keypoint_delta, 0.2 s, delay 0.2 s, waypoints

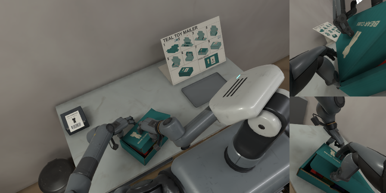R -51 939 492, -9 99 7, -76 -11 64, 55, tips 16 10 123, 27 81 125, 6 81 124, -13 40 67. L -155 1018 561, 23 96 16, -55 27 -79, 84, tips 16 4 123, 28 -97 124, 6 -97 125, -13 -41 67. Base. Camera 1074, -5 79 61, 100 7 0

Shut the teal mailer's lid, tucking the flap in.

R510512493472499525496492504t501513500i500500500m500498500r500500500 L503501499497501497504498502t502501500i501499500m500500500r500500500 B500500500
